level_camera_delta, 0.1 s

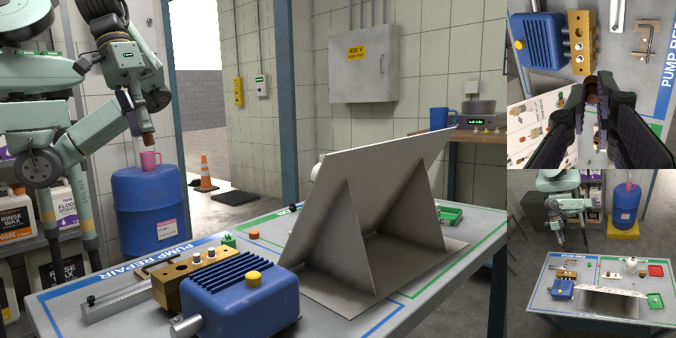R -214 41 693, 28 94 -20, -59 34 73, 10. Base. Camera 361, -1 20 98, 100 6 0

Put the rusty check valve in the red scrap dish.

R500500500500500500490 B503509500
